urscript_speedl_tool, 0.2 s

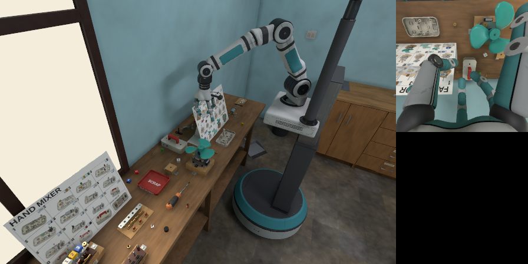R 43 645 1055, 1 100 -1, -100 1 -9, 36, tips 0 -26 147, 113 -37 129, 15 21 147, -15 21 147, -109 -35 133. Base. Camera 958, 1 60 80, 100 -2 0

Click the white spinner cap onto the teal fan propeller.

speedl(in_tool([-0.275, -0.052, -0.091, 0.02, 0.02, 0.51]), a=5)
rq_move(197)
set_thumb([0.000, 0.000, 0.000])
set_index([0.000, 0.000, 0.000])
set_middle([0.000, 0.000, 0.000])
set_ring([0.000, 0.000, 0.000])
set_little([0.000, 0.000, 0.000])
set_base([0.000, 0.000, 0.00])
